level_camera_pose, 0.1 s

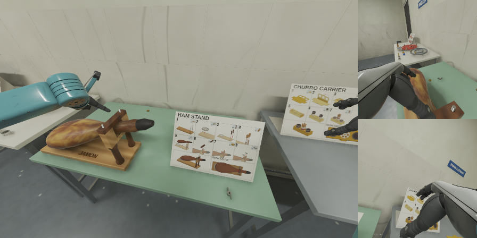R 487 229 304, 4 77 64, 54 -56 63, 90, tips 15 -6 124, 21 99 125, 4 99 125. L -357 279 445, 13 81 57, 97 1 -23, 71, tips 15 12 123, 15 -105 124, 6 -44 74. Base. Head 14 37. Camera 615, 0 60 80, 100 0 0
R622557326504577564554444563090t500500500i500500500m500500500 L411570361513581557597501477071t500500500i500500500m500500500 B500500500 E500500

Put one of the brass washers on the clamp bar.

L411570362513581557597501477071t500499501i500499500 B510546487 E499500
